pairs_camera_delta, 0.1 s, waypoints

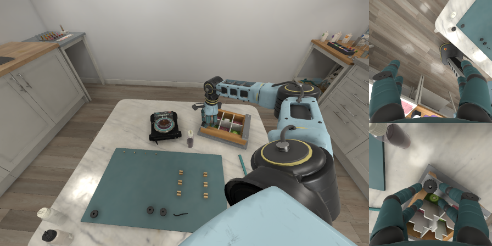R 126 -5 788, 0 70 71, -18 -70 69, 31, tips 19 -23 131, 19 24 131, -19 23 131, -19 -24 131. L -480 202 50, 0 70 71, 85 -38 37, 112, tips 19 66 131, 19 -66 131, -19 -66 131, -19 66 131. Base. Head -43 46. Camera 653, 0 -70 -71

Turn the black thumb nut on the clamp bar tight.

R: position x=+0 y=+0 z=+0 rotation rx=+0.0 ry=-0.1 rz=-0.1 grip=+1 thumb thumb_x=+0 thumb_y=-1 thumb_z=+1 index index_x=+0 index_y=+0 index_z=-1 middle middle_x=+0 middle_y=-1 middle_z=-1 ring ring_x=+0 ring_y=+0 ring_z=-1 | L: position x=+0 y=+0 z=+0 rotation rx=+0.0 ry=-0.7 rz=-0.6 | base forward=+0 left=+0 turn_left=+0.0 | head pan=+0.3 tilt=-0.1
